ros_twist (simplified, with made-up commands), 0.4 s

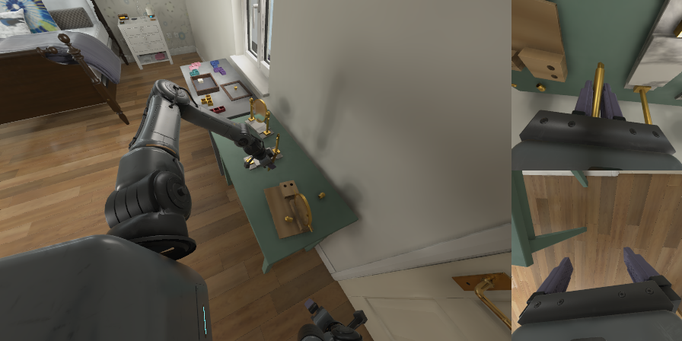R 371 -51 63, 7 17 -98, 38 -91 -13, 94. L 419 590 100, 53 1 -85, 0 100 0, 19. Base. Head 74 54. Camera 180 70 823, 16 57 -81, 96 -27 0

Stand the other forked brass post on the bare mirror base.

right_twist: {linear: {x: 0.000, y: 0.000, z: 0.000}, angular: {x: 0.00, y: 0.00, z: 0.00}}
right_gripper: {position: 0.094}
left_twist: {linear: {x: -0.090, y: 0.125, z: -0.001}, angular: {x: 0.11, y: -0.10, z: 0.97}}
left_gripper: {position: 0.000}
cmd_vel: {linear: {x: 0.000, y: 0.000}, angular: {z: 0.000}}
head: {pan: 0.00, tilt: 0.00}
